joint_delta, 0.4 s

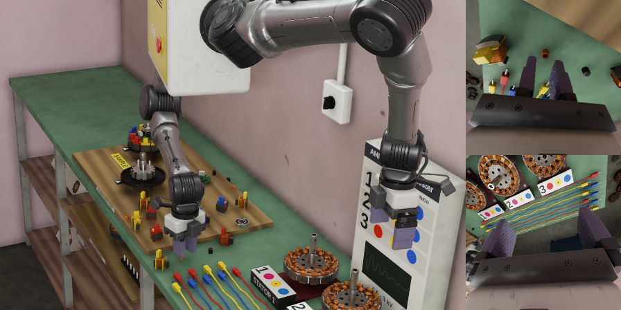R joints -43 121 -12 126 72 -30 56, 301 -447 1135, 0 0 -100, 0 -100 0, 94. L joints -11 21 -84 97 -9 -76 23, -15 30 838, 0 0 -100, 89 45 0, 24. Torso joints 619. Base. Camera -350 -1648 1893, 24 88 -42, 97 -24 4

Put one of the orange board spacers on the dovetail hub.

L504488504453502536501500
